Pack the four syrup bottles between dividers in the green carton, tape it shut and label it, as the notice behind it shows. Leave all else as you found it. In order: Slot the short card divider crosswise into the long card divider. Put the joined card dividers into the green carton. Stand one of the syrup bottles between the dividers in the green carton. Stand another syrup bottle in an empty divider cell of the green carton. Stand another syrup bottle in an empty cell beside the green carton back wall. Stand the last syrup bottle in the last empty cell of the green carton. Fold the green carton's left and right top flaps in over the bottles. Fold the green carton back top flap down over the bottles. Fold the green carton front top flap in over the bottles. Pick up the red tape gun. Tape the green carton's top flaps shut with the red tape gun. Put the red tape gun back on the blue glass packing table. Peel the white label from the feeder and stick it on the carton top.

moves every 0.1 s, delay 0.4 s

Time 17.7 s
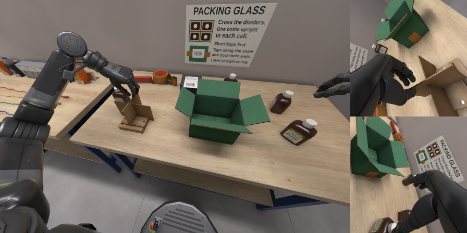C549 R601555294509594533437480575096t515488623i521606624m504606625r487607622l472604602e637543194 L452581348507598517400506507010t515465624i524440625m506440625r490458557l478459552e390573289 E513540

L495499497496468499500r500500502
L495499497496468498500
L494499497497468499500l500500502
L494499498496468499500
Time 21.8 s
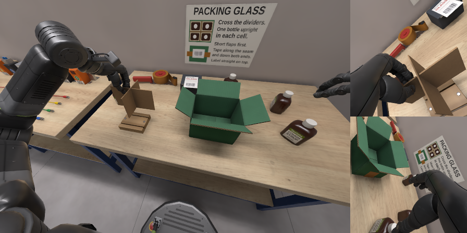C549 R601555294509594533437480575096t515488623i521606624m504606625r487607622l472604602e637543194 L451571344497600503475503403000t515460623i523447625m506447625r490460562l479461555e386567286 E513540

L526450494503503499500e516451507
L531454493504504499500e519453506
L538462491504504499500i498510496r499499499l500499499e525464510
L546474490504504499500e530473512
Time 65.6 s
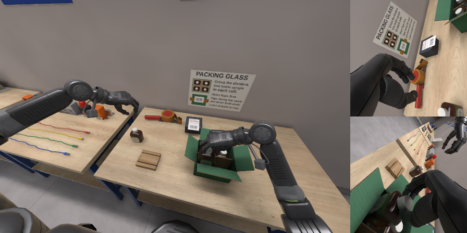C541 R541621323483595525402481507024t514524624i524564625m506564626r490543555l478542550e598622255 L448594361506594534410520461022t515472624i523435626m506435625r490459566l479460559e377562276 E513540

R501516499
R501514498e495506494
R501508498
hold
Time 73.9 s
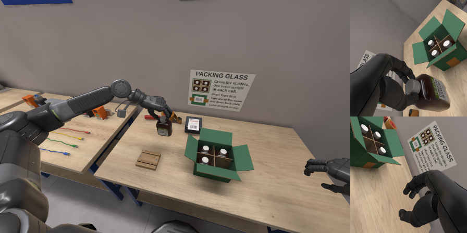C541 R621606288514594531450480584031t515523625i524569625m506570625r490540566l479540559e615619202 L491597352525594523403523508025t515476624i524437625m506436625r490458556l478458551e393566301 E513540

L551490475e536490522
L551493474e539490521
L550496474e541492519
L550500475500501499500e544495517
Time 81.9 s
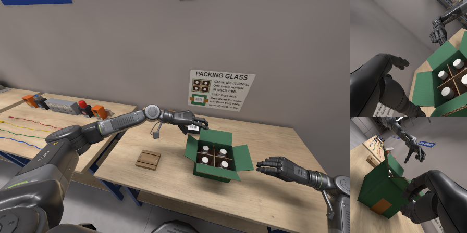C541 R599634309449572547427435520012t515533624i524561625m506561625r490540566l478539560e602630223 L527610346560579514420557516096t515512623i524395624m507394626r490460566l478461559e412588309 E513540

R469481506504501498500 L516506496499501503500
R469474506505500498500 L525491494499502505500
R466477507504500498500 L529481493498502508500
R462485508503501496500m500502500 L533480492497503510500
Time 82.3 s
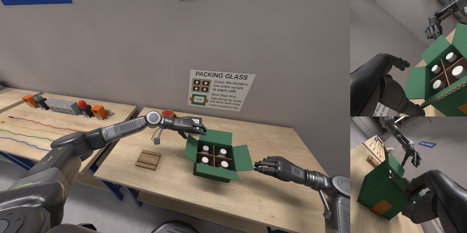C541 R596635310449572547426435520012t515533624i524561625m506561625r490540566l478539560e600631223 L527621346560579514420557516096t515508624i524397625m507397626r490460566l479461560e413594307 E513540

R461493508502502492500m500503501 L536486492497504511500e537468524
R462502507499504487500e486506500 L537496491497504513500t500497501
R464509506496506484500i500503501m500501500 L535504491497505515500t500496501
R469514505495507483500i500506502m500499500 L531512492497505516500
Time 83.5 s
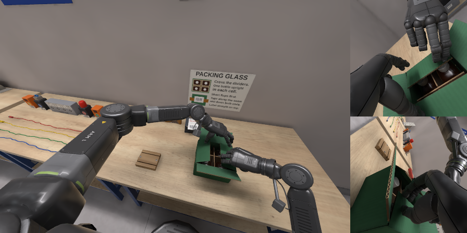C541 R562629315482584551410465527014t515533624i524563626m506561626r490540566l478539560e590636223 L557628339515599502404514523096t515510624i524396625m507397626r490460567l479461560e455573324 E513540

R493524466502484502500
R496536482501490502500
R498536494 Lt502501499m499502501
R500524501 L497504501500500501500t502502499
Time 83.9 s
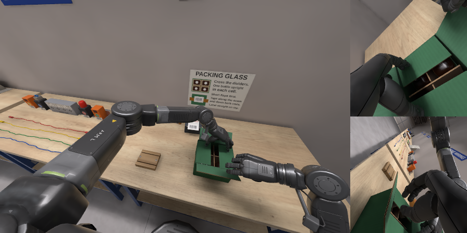C541 R559618298469582547407462504013t515533625i524562626m506561626r490540566l478539560e595634219 L558635339500600506402499522094t515505624i524396625m507395625r490460567l479461560e462571323 E513540

R500512502 Lt502501500m499503502
hold
hold
Lt502500500m499503501
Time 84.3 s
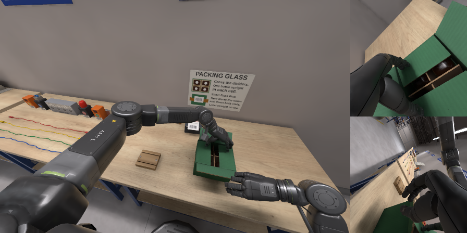C541 R557629289460580544409460489013t515533625i524561626m506561626r490540566l478539560e592635208 L558635340500600506402499522094t514504624i524396625m507395624r490460567l479461560e462571324 E513540

hold
Lt502501500m499504501
R499498502
Lt503501500
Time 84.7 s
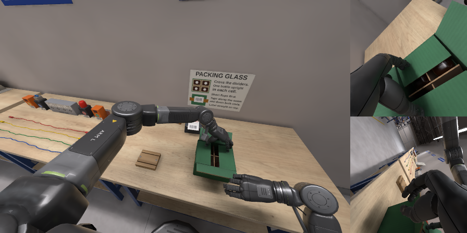C541 R557632289460581543409460489013t515533625i524561626m506561626r490540566l478539560e591635207 L558635340500600506403499522094t515505624i524396625m507395625r490460567l479461560e462571323 E513540

hold
hold
L499499500500500500500m499504501
hold
Lm499504501
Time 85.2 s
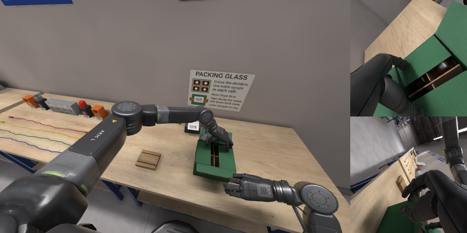C541 R557632289460581543409460489013t515533625i524561626m506561626r490540566l478539560e591635208 L558635339500600506403499522094t516505624i524396625m507395625r490460567l479461560e462571323 E513540

hold
hold
L499499500500500500500t501499500
Lm499503500
hold
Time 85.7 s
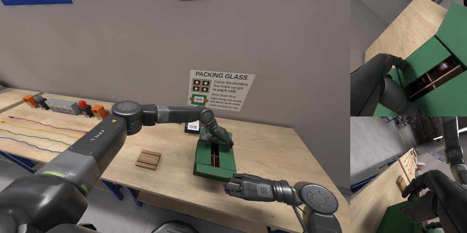C541 R557632289460581543409460489013t515533625i524561626m506561626r490540566l478539560e591635208 L558634339500600506403499523095t516506624i524396625m506397626r490460567l479461560e462571323 E513540

Lm499502500
hold
R500501506 Lt501500499i500498499m499499500
R502503517499502500500 Lm499498500
R504500523499505499500
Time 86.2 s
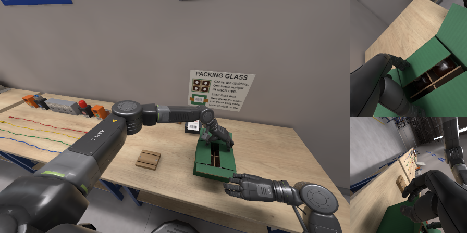C541 R557632289460581543409460489013t515533625i524561626m506561626r490540566l478539560e591635208 L558634339500600506403499523096t516507624i524396625m506397625r490460567l479461560e462571323 E513540

R503491521499506499500 Li500499500m499497501
R503482519499506499500
R505478524498506499500 Lt500500501m499497500
R507480531498508499500
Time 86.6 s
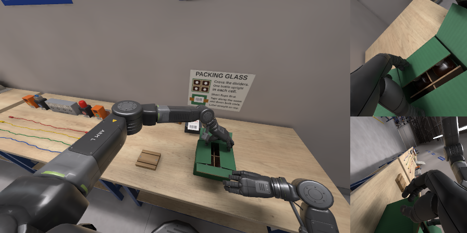C541 R558633294460581543409460491013t515533625i524561626m506561626r490540566l478539560e592635210 L558634339500600507403499523096t516508623i524395624m506397625r490460567l479461560e462571323 E513540

R507485536498510499500e503497533 Lm500497500
R507495537498511498500m500500499e498498527
R506506536498512498500e495500521 Lm501499500
R506515531498512498500e493501512 L497495501499500500500t500499500
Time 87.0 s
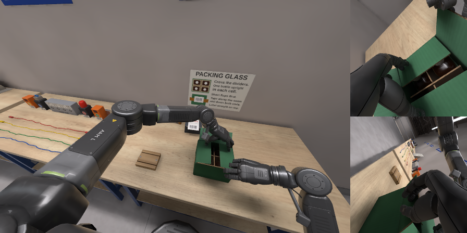C541 R560627303465583545408462499013t515533625i524561626m506561626r490540566l478539560e594635219 L558633339500600507403499523096t516509623i524394624m505394626r490460567l479461560e462570324 E513540

R504523525497511499500t496499500 L496483504499499501500
R502523518497508499500m500503503 L497467510499498499500t499502500m501501500
R500517511t497498500m500504504 L500455515500497497500t499504500m500501500
Rt498495501m500501501 L503455524501492493500t499504500e493482502
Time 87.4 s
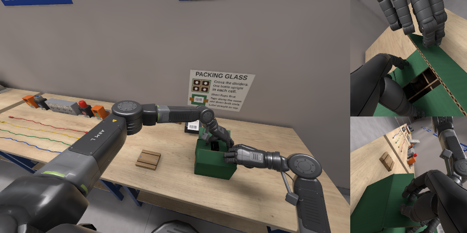C540 R563625317474584547408463514011t517534625i524561626m506559623r490540566l478539560e594633230 L558634340500600507403499523096t516509623i524394624m505391625r490460567l479461560e462570324 E513540

Rt498494501 L505465534502486488500m500501500e491488502
R498505501t497493501 L505479542502482484500e487499501
Rt497492502m500499500 L505488544502480482500e488506501
Rt497491502 L505492544502480481500e491509501
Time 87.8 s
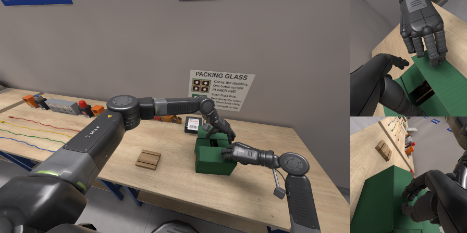C541 R565630322479586547409465524009t516537623i524561626m506562626r490540566l478539560e592634231 L558620343502600506402501520096t515511623i524394624m506393625r490460567l479461560e461566324 E513540

Rt497491502 L506493543502480482500
Rt497491502 L506497543503480482500
Rt497490502 L507503541503479482500
Rt497490502 L505519531502484485500
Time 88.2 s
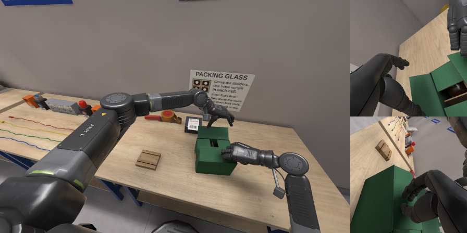C541 R565630322479586547409465524010t516536623i524561626m506561626r490540566l478539560e592634231 L561612359521597512403522495096t515512623i524394624m506393625r490460567l479461560e457564325 E513540

Rt497489502 L503536514501491491500e506526496
L498541494501498497500e498530496
Rt497488503 L495528478501502500500
Rt496488503 L493504470500504500500
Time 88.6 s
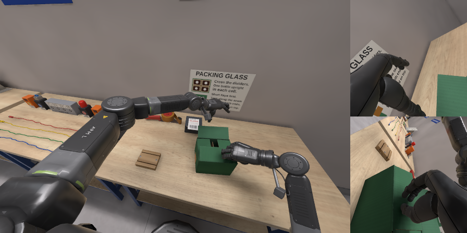C541 R565630322479586547409465524010t515536623i524561626m506561626r490540566l478539560e592634231 L564611377539589524416545470096t515512623i524394624m506393625r490460567l479461560e456567325 E513540

L493489466499504501500t506506499
Rt495487502 L492483464499503501500t513513498
L491485461499503501500t516518497
Rt495487502 L490493460498503501500t517520496
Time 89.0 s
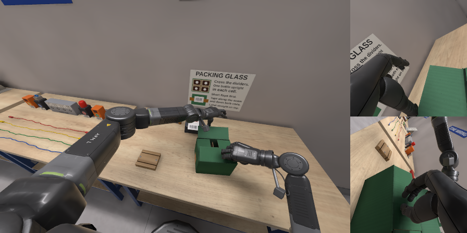C541 R564630322479586546409465524011t516535624i524561626m506561626r490540566l478539560e592634231 L564623374543586526419550469095t506504624i524394624m506393625r490460567l479461560e455577323 E513540

L490499461499504500500t513517495
Rt496486502 L492506462499505500500
L493515463499506501500
Rt496486502 L495522470499506501500t506505498
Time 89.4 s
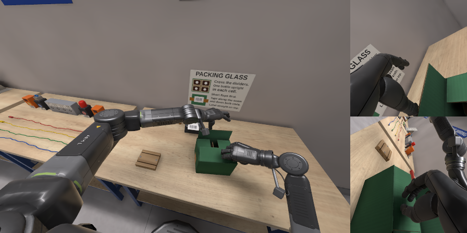C541 R564630322478586546410465524011t515535624i524561626m506561626r490540566l478539560e592634231 L561616360543587523417548474096t514509624i524394624m506393625r490460567l479461560e446579323 E513540

L496526478499506501500t505503499
L498522488499504501500t502500500
L499513494t503500500
Rt499490501 Lt506501500
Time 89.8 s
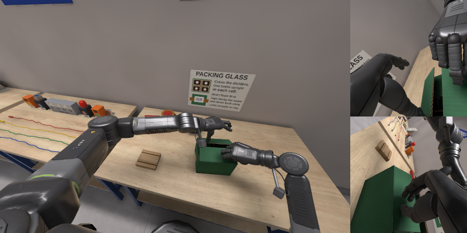C541 R564630322479586547409465524012t515534624i524561626m506561626r490540566l478539560e592634231 L558619345544588520415548480096t519518621i524394624m506393625r490460567l479461560e440584321 E513540

Rt499492501 L500500497t507500500
Rt500493501
Rt501494501 L500497498t508500500
Rt502495501 L501484499t509500500e501488504
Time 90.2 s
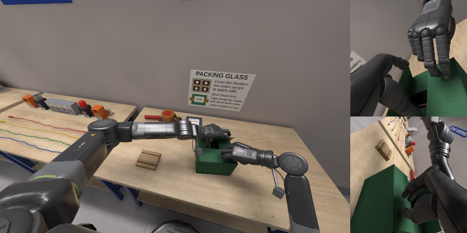C541 R564631322479586546409465524017t512529625i524561626m506561626r490540566l478539560e592634231 L558626340544588517413547484096t514516622i524394624m506393625r490460567l479461560e438587319 E513540

L501469500t509500501
Rt503496501 L501454502t509499501
Rt503496501 L500451508500498500500t497498501
Rt504496501 L501460522500496500500t494498500
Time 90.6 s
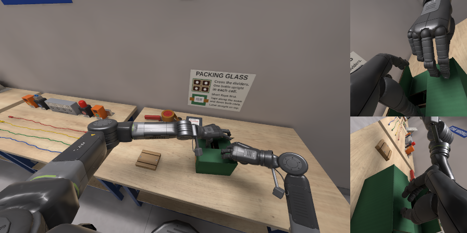C541 R564631322479586547409465524017t512529625i524561626m506561626r490540566l478539560e592634231 L557625340544588517413547484096t513514622i524394624m506393625r490460567l479461560e438587319 E513540

Rt505497501 L502475537500494499500t494499500
L503494545500492499500
Rt506497501 L503507542501492499500
Rt506498501 L502523525501495499500t499500500
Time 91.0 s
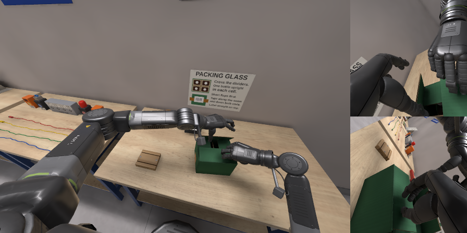C541 R565631322479586547409465524016t512530625i524561626m506561626r490540566l478539560e592634231 L558609342544588517413547482096t520513623i524394624m506393625r490460567l479461560e438577322 E513540

L499532505
L498529486
Rt506498500 L497517476500499500500
R497504498500499500500 L497514473
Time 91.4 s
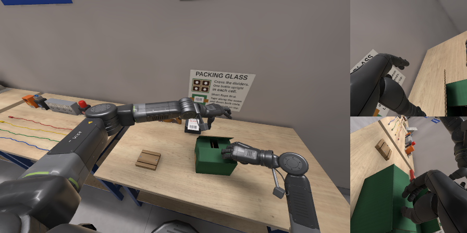C541 R565631322479586547409465524015t513531625i524561626m506561626r490540566l478539560e592634231 L559607358543588522416548474096t516512623i524394624m506393625r490460567l479461560e441573323 E513540

Rt507499500 L497517476500500501500
L498521481
L499521486499500501500t504503500
L499515492t506504499e500509496
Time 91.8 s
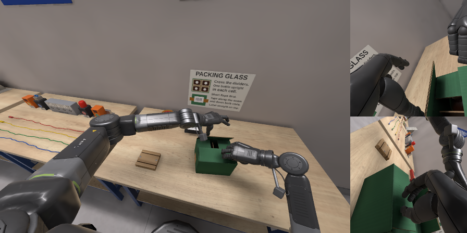C541 R565631322479586547409465524014t514531625i524561626m506561626r490540566l478539560e592634231 L559617353543587523417548473096t514511623i524394624m506393625r490460567l479461560e441583321 E513540

Rt506500501 L499507496t507505499e500503499
Lt508505499e499500500
hold
Lt506504499
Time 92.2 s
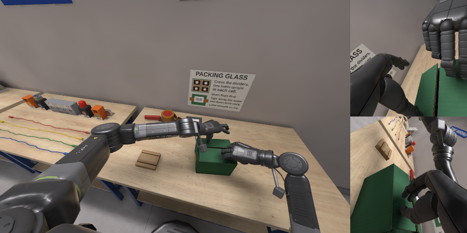C541 R565631322479586547409465523014t515532624i524561626m506561626r490540566l478539560e592634231 L558625347542588522416547473096t510509623i524394624m506393625r490460567l479461560e440591318 E513540

R498504498t505499500 Lt505503499
R501496495 L496493501
R507482490 L491480503
R515468485499502500500 L483468507500498499500
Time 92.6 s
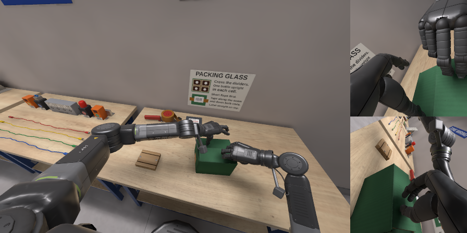C541 R565631322479586547409465523013t516533625i524561626m506561626r490540566l478539560e592634231 L558626346542588522416546473096t515512623i524394624m506393625r490460567l479461560e440591318 E513540

R523459481498507499500t498499500 L474463510499497499500t500501500
R527460478495514498500t495500500e519490497 L463469512497493498500
R529467478493520498500 L454482514494490497500t498500500
R529476481492524498500 L448497515492487497500t497499500
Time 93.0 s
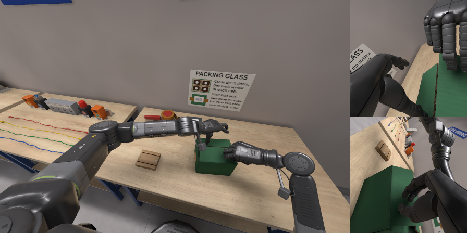C541 R567626320479586547409465523013t520532624i524561626m506561626r490540566l478539560e593634231 L556621347542588522416546473096t519514623i524394624m506393625r490460567l479461560e438589318 E513540

R529481482492525497500 L446503516492486497500t497498500
R526484484492524497500 L448505515493486497500e462502482
R524486486492522497500 L447506515493485497500e462500480
R518490490495516498500 L447505515492485497500
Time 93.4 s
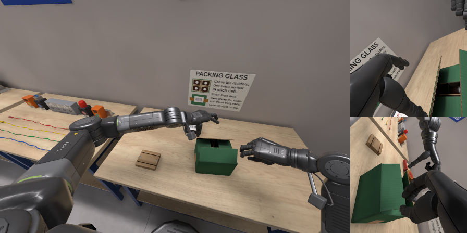C541 R579612312491589544416469545014t516532624i524561626m506561626r490540566l478539560e601630230 L541611352542588522421547461096t518514623i524394624m506393625r490460567l479461560e426583318 E513540

R508495495497508499500 L447505515492485497500
R502498498 L448506515492486497500
L447506516493486497500
L448505516493486497500
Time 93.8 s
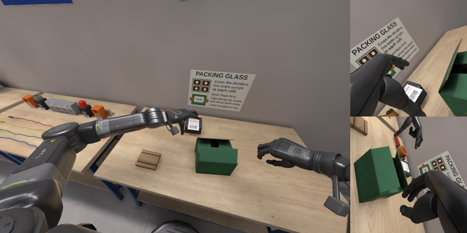C541 R590606306507594534434479572013t515532624i524561626m506561626r490540566l478539560e608626227 L520614358541589521433545441096t516512622i524394624m506393625r490460567l479461560e411584310 E513540

L449505515493485498500
L455504513493487498500
L464504510494490498500
L477502507497493499500
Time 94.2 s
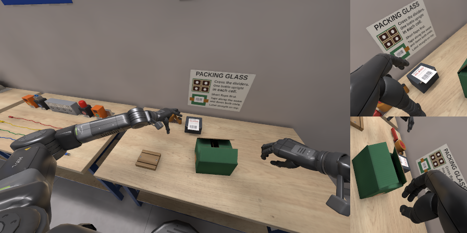C541 R592606305509594532437480575013t515532624i524561626m506561626r490540566l478539560e609625227 L498616365541589520448541425096t516512623i524394624m506393625r490460567l479461560e398583301 E513540

L490501503
L498499501500499500500
hold
hold
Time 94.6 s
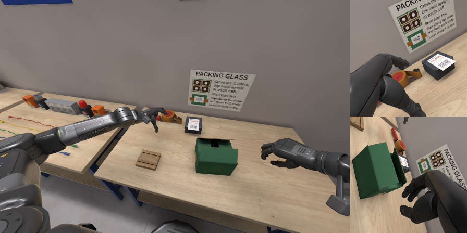C541 R592606305509594532437480575013t515532624i524561626m506561626r490540566l478539560e609625227 L482618370541589518463535414096t516512623i524394624m506393625r490460567l479461560e390581294 E513540

hold
hold
R500500499
R501500498
R501500498
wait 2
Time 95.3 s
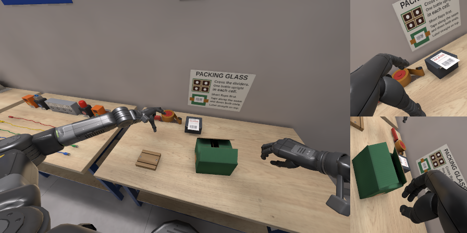C541 R592606305509594532437480575013t515532624i524561626m506561626r490540566l478539560e609625227 L480618370541589519465535413096t516512623i524394624m506393625r490460567l479461560e389580292 E513540

B500500499
B499502491
B498505476
B498508459
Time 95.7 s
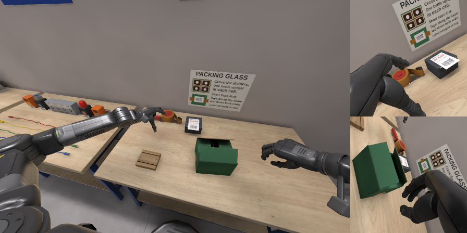C541 R592606305509594533437480575013t515532624i524561626m506561626r490540566l478539560e609625226 L480618370541589519465535413096t516512623i524394624m506393625r490460567l479461560e389580293 E513540

B497511445
B496513435
B496514430
B496513431
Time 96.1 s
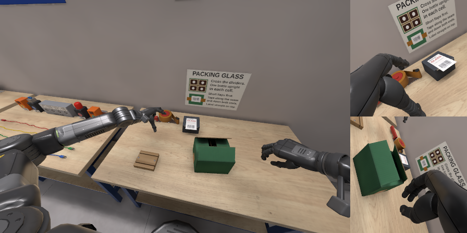C541 R592606305509594532437480575013t515532624i524561626m506561626r490540566l478539560e609625228 L480618370541589519465535413096t516512623i524394624m506393625r490460567l479461560e388580291 E513540

B496513435
B497511444
B498508458
B499504474
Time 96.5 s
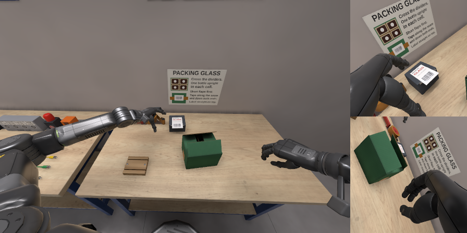C541 R592606305509594533437480575013t515532624i524561626m506561626r490540566l478539560e610625229 L480618370541589519465535413096t516512623i524394624m506393625r490460567l479461560e388580290 E513540

hold
hold
L501499499
hold
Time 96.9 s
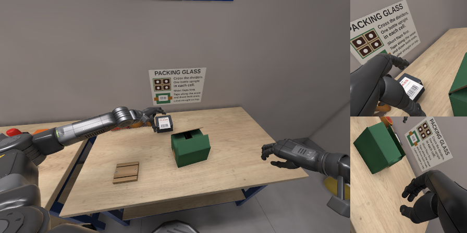C541 R592606305509594533437480575013t515532624i524561626m506561626r490540566l478539560e610625227 L480618370541589519465535413096t516512623i524394624m506393625r490460567l479461560e389580292 E513540

hold
hold
hold
Li499500500r500501502l500501500
